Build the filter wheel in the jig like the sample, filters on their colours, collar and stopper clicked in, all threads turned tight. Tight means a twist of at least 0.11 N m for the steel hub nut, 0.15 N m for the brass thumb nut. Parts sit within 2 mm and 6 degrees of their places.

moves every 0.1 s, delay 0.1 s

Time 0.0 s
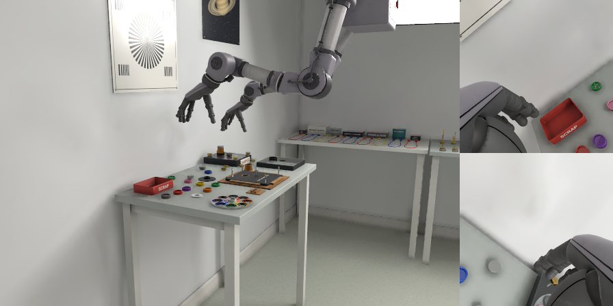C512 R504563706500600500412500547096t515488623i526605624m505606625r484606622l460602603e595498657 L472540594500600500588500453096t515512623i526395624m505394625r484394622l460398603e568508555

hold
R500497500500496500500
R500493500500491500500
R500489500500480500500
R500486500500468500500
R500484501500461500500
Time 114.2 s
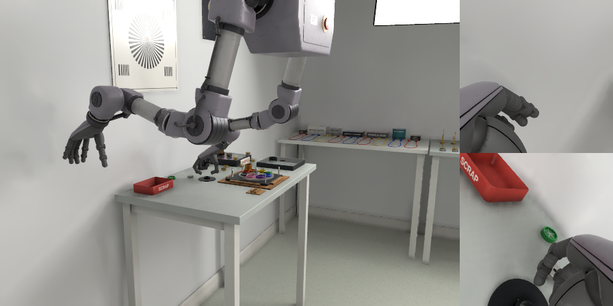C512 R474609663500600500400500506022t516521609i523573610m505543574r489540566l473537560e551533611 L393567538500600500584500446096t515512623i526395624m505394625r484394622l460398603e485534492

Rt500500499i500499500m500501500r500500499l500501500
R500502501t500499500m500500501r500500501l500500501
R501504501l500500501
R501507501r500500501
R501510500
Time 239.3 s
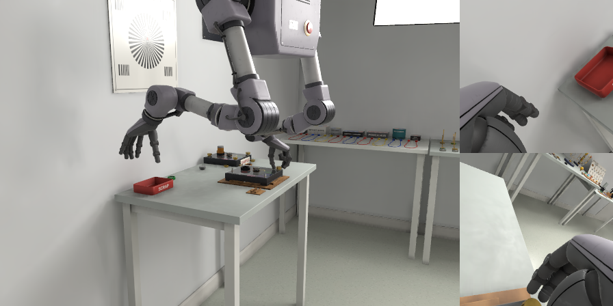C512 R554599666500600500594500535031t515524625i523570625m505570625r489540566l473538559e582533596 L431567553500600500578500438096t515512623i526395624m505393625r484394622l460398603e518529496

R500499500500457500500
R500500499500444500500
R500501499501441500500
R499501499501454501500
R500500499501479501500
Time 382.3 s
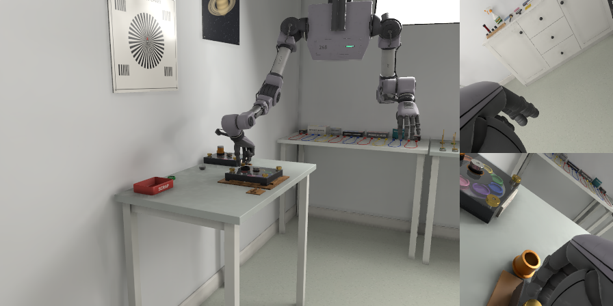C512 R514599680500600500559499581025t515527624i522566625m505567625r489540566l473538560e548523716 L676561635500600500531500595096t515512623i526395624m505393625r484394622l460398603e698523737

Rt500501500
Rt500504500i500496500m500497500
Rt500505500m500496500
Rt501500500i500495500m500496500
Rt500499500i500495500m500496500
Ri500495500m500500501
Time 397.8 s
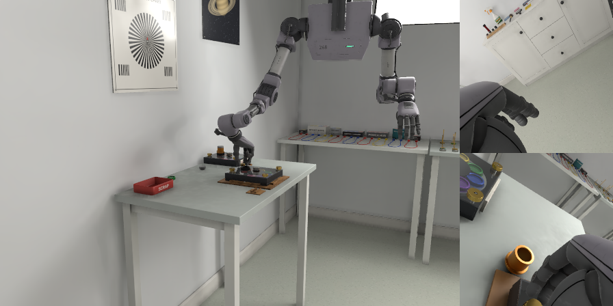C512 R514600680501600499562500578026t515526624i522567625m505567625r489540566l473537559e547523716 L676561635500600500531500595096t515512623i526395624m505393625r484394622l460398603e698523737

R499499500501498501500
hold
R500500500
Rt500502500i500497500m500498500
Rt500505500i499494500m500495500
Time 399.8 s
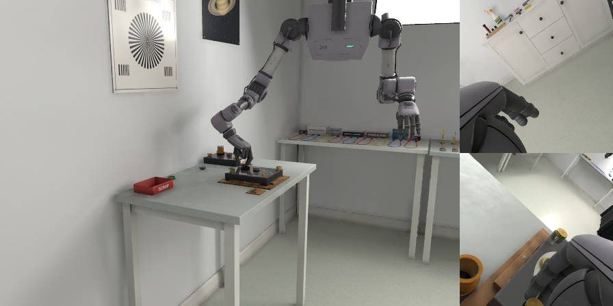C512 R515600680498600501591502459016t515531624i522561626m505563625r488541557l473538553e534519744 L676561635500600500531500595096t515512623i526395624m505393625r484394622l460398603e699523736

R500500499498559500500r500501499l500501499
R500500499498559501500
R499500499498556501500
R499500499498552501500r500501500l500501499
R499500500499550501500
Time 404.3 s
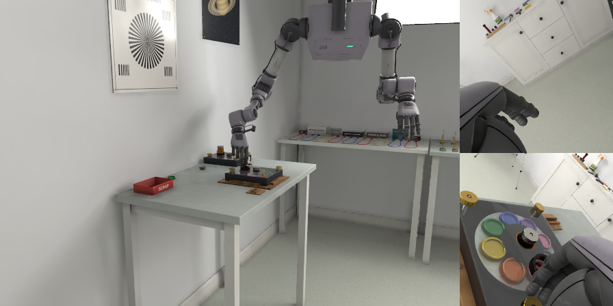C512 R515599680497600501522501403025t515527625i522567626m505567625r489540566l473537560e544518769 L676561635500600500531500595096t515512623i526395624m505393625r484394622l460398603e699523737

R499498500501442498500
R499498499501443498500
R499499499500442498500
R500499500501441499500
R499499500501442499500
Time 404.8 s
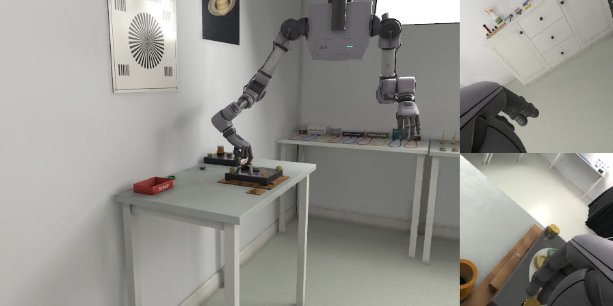C512 R514599681499600499595501470025t515527625i522567626m505567625r489540566l473537560e533518748 L676561635500600500531500595096t515512623i526395624m505393625r484394622l460398603e698523737

R500500499502442499500
R499501499502441500500
R500501499502442500500
R500501499502447500500
R501500499502467500500
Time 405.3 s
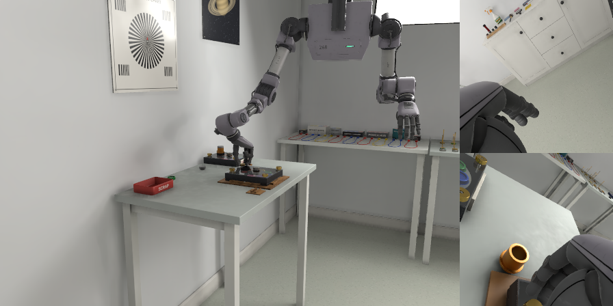C512 R514599681500600499574500567025t515527625i522567626m505567625r489540566l473537560e543522720 L676561635500600500531500595096t515512623i526395624m505393625r484394622l460398603e698523737

hold
R499500500
hold
hold
hold
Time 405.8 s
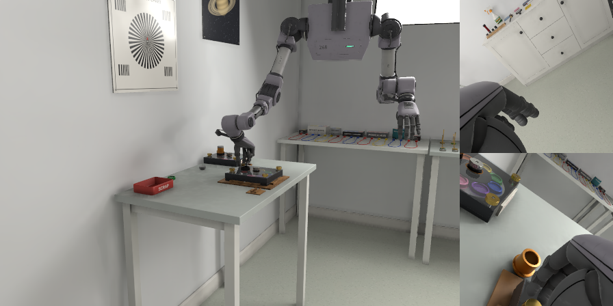C512 R514600680500600501560499580026t515527625i522567626m505567625r489540566l473537560e548523715 L676561635500600500531500595096t515512623i526395624m505393625r484394622l460398603e698523737

Rt500501500i500498500m500499500
Rt500505500i499494500m500496500
Rt500506500i499493500m500495500
Rt500501500i499493500m500494500
Ri499493499m500494499
Rt500509497i500495498m500497498
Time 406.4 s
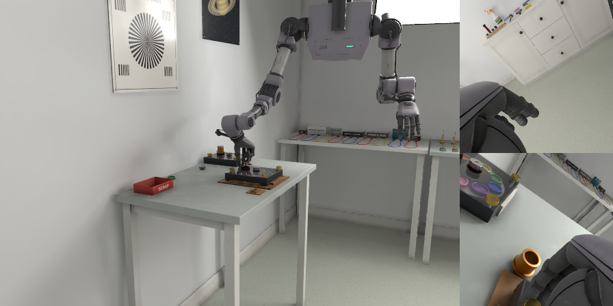C512 R514600680500600501560499580018t515528625i522561626m505562626r489540566l473537560e548523715 L676561635500600500531500595096t515512623i526395624m505393625r484394622l460398603e699523737

Rt502522494i499492497m500494497r500500497l500500498
Rt503531488i499488495m500490495
Rt503531488i499486494m500488494r500500497l500500497
R501500500500515500500i499485494m500487494r500500497
R501500501499538500500l500500498
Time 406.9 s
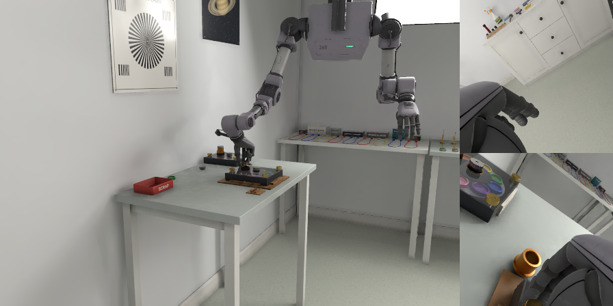C512 R514600680500600501561499579014t515531624i522560625m505561625r489540563l473537557e548523715 L676561635500600500531500595096t515512623i526395624m505393625r484394622l460398603e699523737

R501500501499553500500r500500497l500500498
R501500500499558500500r500501497l500500498
R501500500499560500500
R501499499499560500500r500501497l500501498
R501499499498559500500
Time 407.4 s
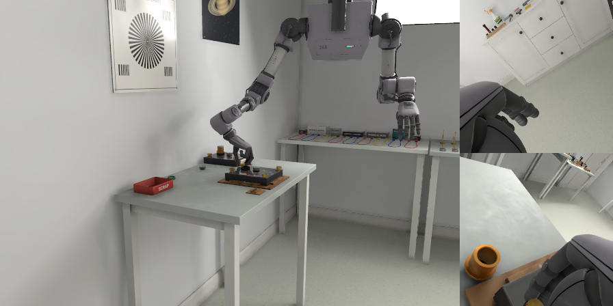C512 R514600681499600501600501493014t514532624i522559625m505562625r488541558l473537554e536521733 L676561635500600500531500595096t515512623i526395624m505393625r484394622l460398603e699523736

R500500499498559500500
R500500499498560501500t505529488r500501499l500501498
R499500499498559501500
R499500499498558501500
R499500499498553501500
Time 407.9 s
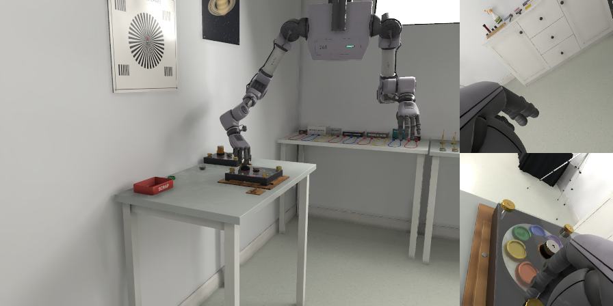C512 R515600680499600501542501409014t514532624i522560625m505562625r488542556l472539551e536517763 L676561635500600500531500595096t515512623i526395624m505393625r484394622l460398603e699523736

R499499499499551502500m500486494r500501500l500501500
R499499499499549502500
R499500500499550502500
R498500500500550502500
R498499500500550502500
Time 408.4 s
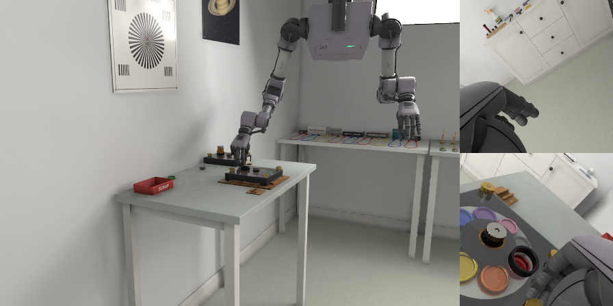C512 R515600680500600500453500412014t515532624i522560626m505562625r488543556l472540551e559523769 L676561635500600500531500595096t515512623i526395624m505393625r484394622l460398603e698523737

R498500500500554501500
R498500501500556501500
R498499501500558501500
R498500501500558501500
R498499502500560501500
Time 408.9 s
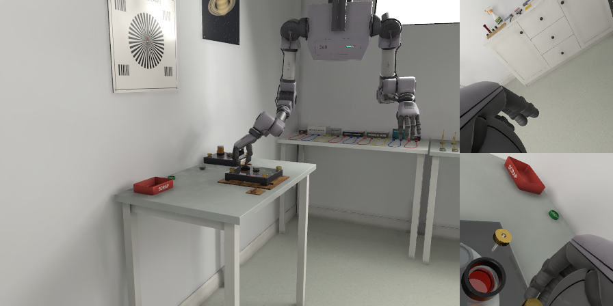C512 R514600679499600500400499493014t516532624i522560626m505562625r488543556l472540551e575529754 L676561635500600500531500595096t515512623i526395624m505393625r484394622l460398603e698523737

R498499502501560501500
R499500503501559500500
R499499503501560500500
R500499503501560500500
R501499504501559500500t510530488i499488495m500484492
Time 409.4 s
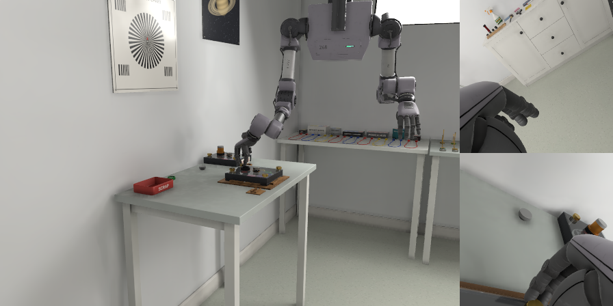C512 R513600679499600500457499590014t508532624i521558625m505563626r488543556l472540551e566529722 L675561635500600500531500595096t515512623i526395624m505393625r484394622l460398603e698523737

R502499504501547499500
R502499503501524499500t515530488i499489496
R503499503500507499500
R505500502
Rt504527489i499492497m500483492
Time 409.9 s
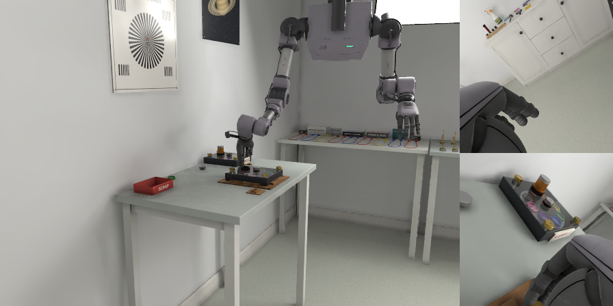C512 R512599680499600501498499600006t520537623i521554624m505563625r488543556l472540551e559526716 L675561635500600500531500595096t515512623i526395624m505393625r484394622l460398603e699523737

Rt496506498i500498499m500492497
Rt493488504i500501500m500503501
Rm500504501
Rt493488503i500501500m500504501
Rt494488503i500501500m500503500
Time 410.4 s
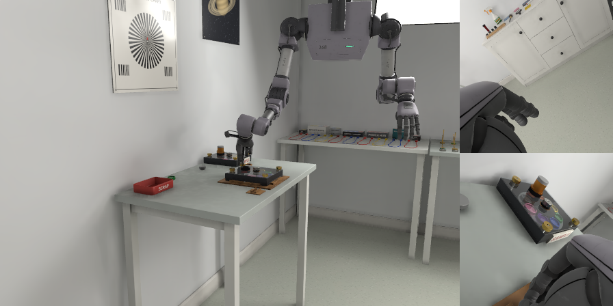C512 R512599681499600502499498600001t524543621i521556624m505563626r488543556l472540551e559526716 L675561635500600500531500595096t515512623i526395624m505393625r484394622l460398603e699523737

Rt493488503i500501500m500503500
Rt492482503i500505500m500505500
Rt489475503i501511501m500508500r500498504l500499504
Rt487471503i501512501m500506500r500499505
Rt485470503m500502500r500499505l500499505
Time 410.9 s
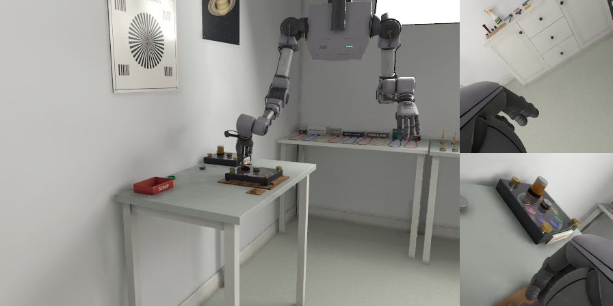C512 R512599681499600502499498600019t521533622i522565625m505571626r488542558l472539553e559526716 L675561635500600500531500595096t515512623i526395624m505393625r484394622l460398603e699523737

Rt492485500r500499505l500499504
Rt502504500i500502500r500499504l500499504
R499495500t505509501i500501500r500499504
R500488501500499500500t505510501
R503486510500490500500t502505500
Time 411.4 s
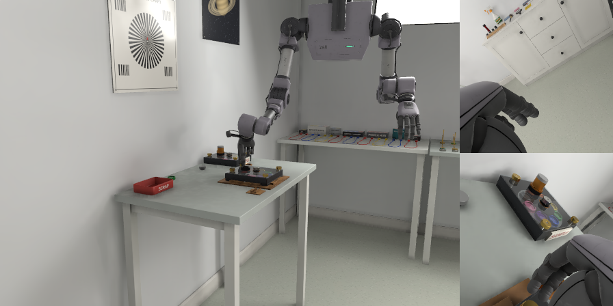C512 R514598680500600501498499600037t514519625i523571625m505571626r489541565l473538559e559526716 L676561635500600500531500595096t515512623i526395624m505393625r484394622l460398603e699523737

R508490524500476500500
R514498536500464500500
R517504543501458500500
R514509536501464500500
R509513524500475500500
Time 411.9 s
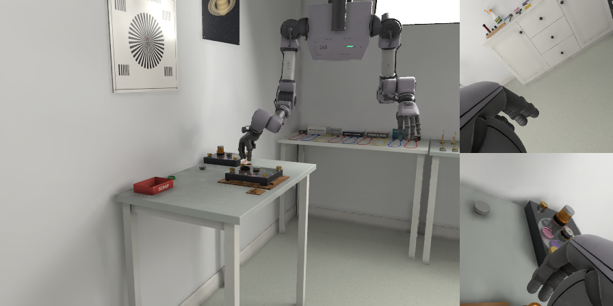C512 R520596696499600502447498585034t515522624i523571625m505571626r489540566l473538559e571531739 L676561635500600500531500595096t515512623i526395624m505393625r484394622l460398603e699523736

R504511512500487500500
R502506505500494500500
hold
hold
Rt500498500i500502500m500501500
R501501500t500495500i501505500m500505500
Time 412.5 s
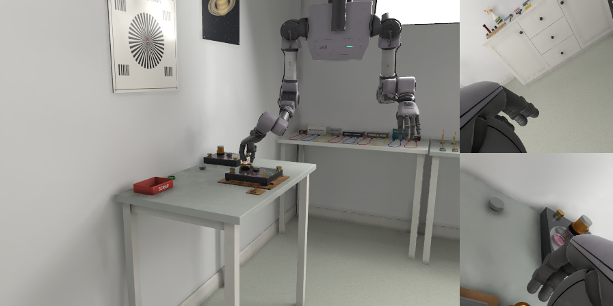C512 R521599700499600501433498574034t515522624i523571625m505571626r489540566l473538559e577530749 L676561635500600500531500595096t515512623i526395624m505393625r484394622l460398603e699523737

hold
R501502500i500503500
R500506500
R500509500
R500510500
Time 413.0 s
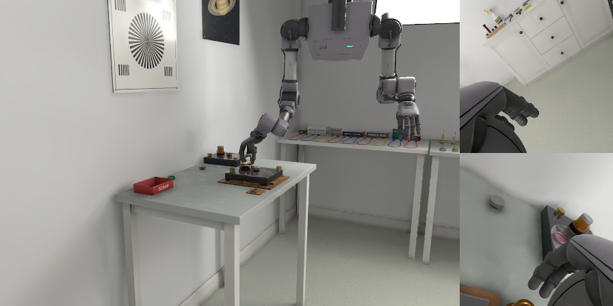C512 R522602700499600501433499574043t515518624i523576625m505576626r489540566l473538559e578530748 L676561635500600500531500595096t515512623i526395624m505393625r484394622l460398603e699523737

R500510500
R500509500
R500508500
R500507499
R500506499
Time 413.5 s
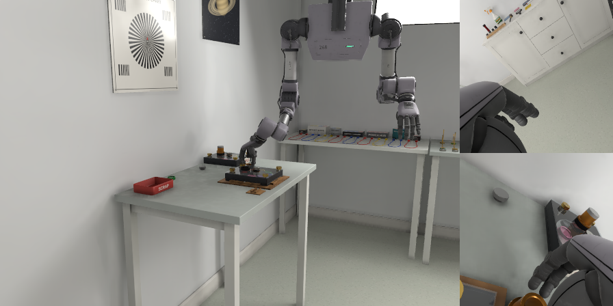C512 R522606700499600501433498574043t515518624i523576625m505576626r489540566l473538559e577530747 L676561635500600500531500595096t515512623i526395624m505393625r484394622l460398603e699523737

R500504500
hold
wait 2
Rt500503500i500498500m500498500
Rt500506500i500495500m500494500
hold
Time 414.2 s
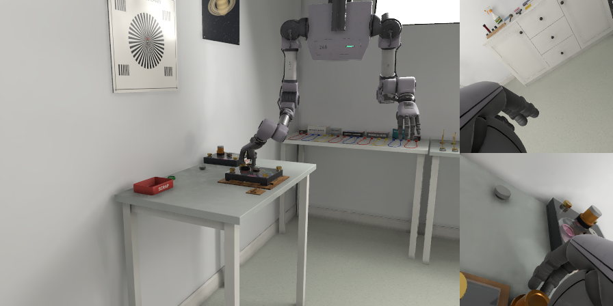C512 R522607700499600501433499574042t515518624i523575625m505576626r489540566l473538559e577530746 L676561635500600500531500595096t515512623i526395624m505393625r484394622l460398603e699523737

Rt500505500i500495500m500494500
Rt500504500i500495500m500494500
Rt500504500i500495500m500494500
Rt500501500i500499500m500498499
Rt501512497i500496499m500495498r500500499l500500499
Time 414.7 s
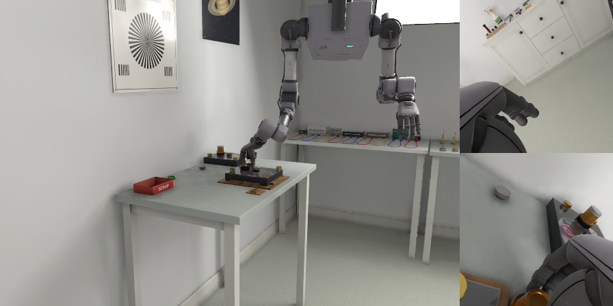C512 R522607700499600501433498574030t515523625i522568626m505567626r489540566l473538559e577530747 L676561635500600500531500595096t515512623i526395624m505393625r484394622l460398603e699523737

R500500500t502523493i499491497m500490496r500500497l500500497
Rt503530490i499487496m500486494
R500499500t503527490i499486496r500500497l500500498
R500495500t503528491i499485496m500485494r500500497l500500498
R500489500l500500498
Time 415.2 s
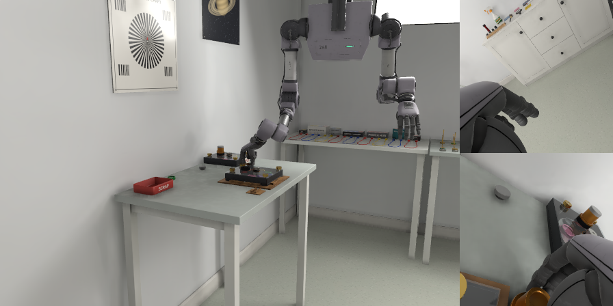C512 R522607700499600501433499574026t515526624i522568625m505567625r489541562l473538556e577530747 L676561635500600500531500595096t515512623i526395624m505393625r484394622l460398603e699523737

R500481499r500500497l500500498
R500475495
R501472483500498500500r500501497l500501498
R502474469500496500500
R502478454500494500500
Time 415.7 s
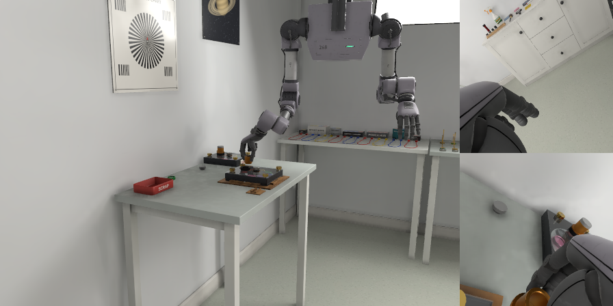C512 R522594693499600501431499572026t515526624i522568625m505567625r488541558l473539553e579530744 L676561635500600500531500595096t515512623i526395624m505393625r484394622l460398603e699523737

R503484448500493500500t502528490r500501498l500501498
R503490448500492500500
R503495453500493500500
R502501463500495500500
R501504474500496500500
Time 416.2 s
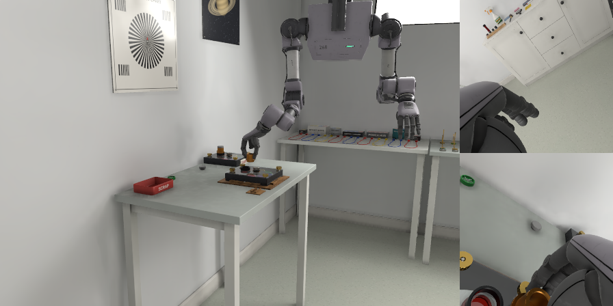C512 R523589670499600502423498564026t514526624i522567625m505567625r488542556l472540551e580530727 L676561635500600500531500595096t515512623i526395624m505393625r484394622l460398603e698523737

R500504488
R500503496499499500500
hold
hold
hold
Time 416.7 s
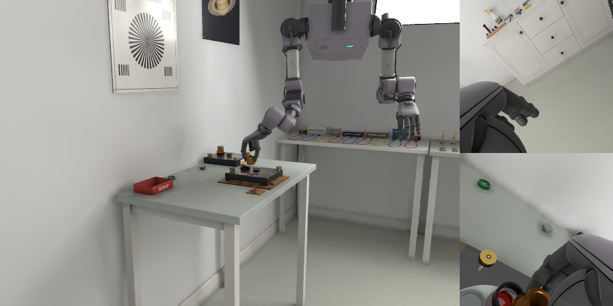C512 R523591665499600501421499562026t514526624i522567625m505567625r488542556l472540551e579529721 L676561635500600500531500595096t515512623i526395624m505393625r484394622l460398603e699523737

R496500499
R491501498
R487501497t504528490r500501500l500501500
R487502498
R490502498
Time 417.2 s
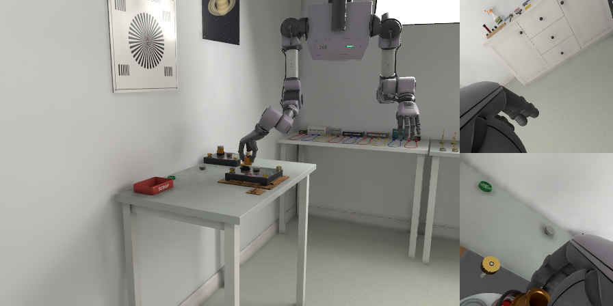C512 R519591664499600501421499562026t514526624i522568625m505567625r488543556l472540551e577529720 L676561635500600500531500595096t515512623i526395624m505393625r484394622l460398603e699523737

R494503499
R497504499
R499505500
R500505500
R500505500
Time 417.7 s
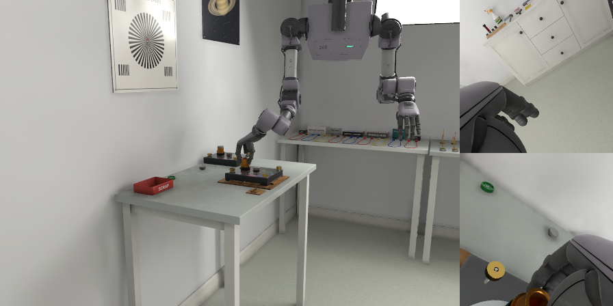C512 R517594664499600501421499562026t515526624i522568625m505567625r488543556l472541551e574529719 L676561635500600500531500595096t515512623i526395624m505393625r484394622l460398603e699523737

R500505500
R500504500
hold
hold
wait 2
R500504500
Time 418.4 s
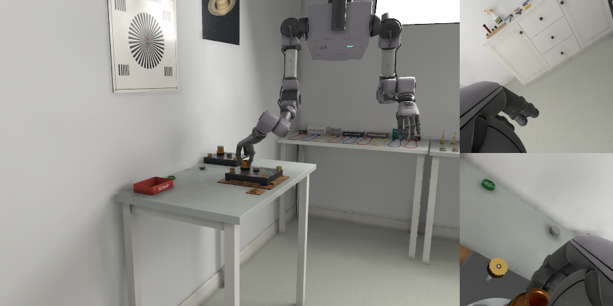C512 R517595664499600501421499562026t515526624i522568625m505567625r488543556l472541551e574529718 L676561635500600500531500595096t515512623i526395624m505393625r484394622l460398603e699523737

R500509500
R500512501
R501514501
hold
hold
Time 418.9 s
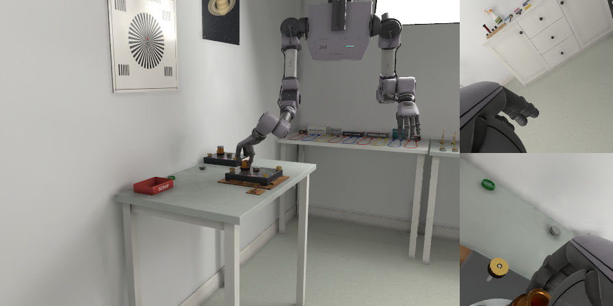C512 R516596664498600501421498562026t514524624i522566625m505566624r488543556l472541551e574528718 L675561635500600500531500595096t515512623i526395624m505393625r484394622l460398603e699523737

R502508500
R502504500
R502501500
R501498500
R501498500
R501498500
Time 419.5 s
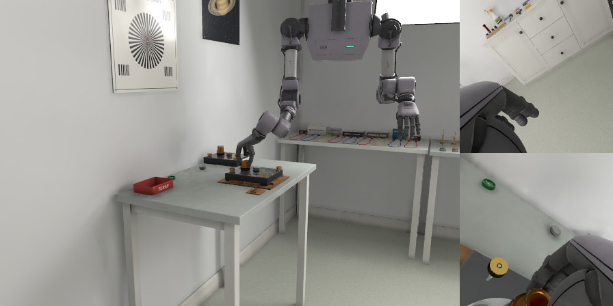C512 R517596664499600501421499562026t514525624i522567625m505567625r488543556l472541551e574529718 L676561635500600500531500595096t515512623i526395624m505393625r484394622l460398603e699523737

hold
R500498500
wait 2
Rt501515496i499493498m500492497
Rt500501500i500499500m500499500
Rt500499500i500501500m500501500
hold
Rt500500499i500501500m500501500
Rt500499500
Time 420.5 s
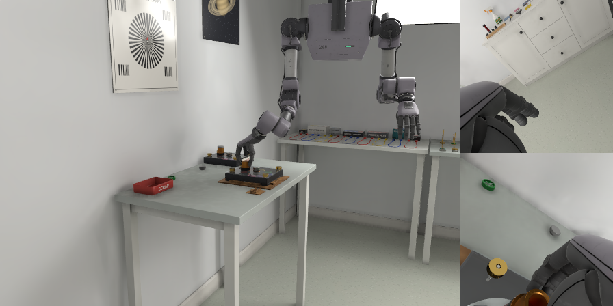C512 R517595664499600501421499562031t514523624i522569626m505569626r488543556l472541551e574529718 L676561635500600500531500595096t515512623i526395624m505393625r484394622l460398603e699523737

Rt500495500i500504500m500505500
Rt501493500i501509499m500509499r500498504l500498504
Rt501495500i501507500m500507500r500499505l500499504
Ri500503500m500503500r500499505l500499504
Rr500499505l500499504
Rr500499505l500499504
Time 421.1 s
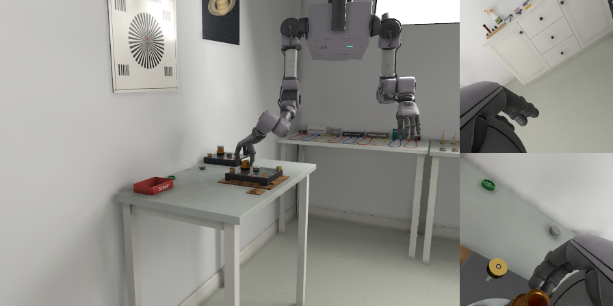C512 R517595664499600501421499562045t515517624i523577625m505577625r488542560l473539555e574529718 L676561635500600500531500595096t515512623i526395624m505393625r484394622l460398603e699523737

R500494500t500501500r500499504l500499503
R501483500
R498478502
R493479506500499500500
R481486516500497500500
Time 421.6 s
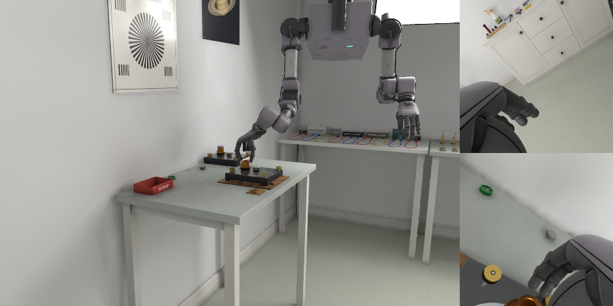C512 R517590664499600501421499562044t515517624i523576625m505577625r489540566l473538559e574529720 L676561635500600500531500595096t515512623i526395624m505393625r484394622l460398603e699523737

R468495528500495500500
R457503537500494500500
R452508541500494500500
R453511541500494500500
R453514541500493500500
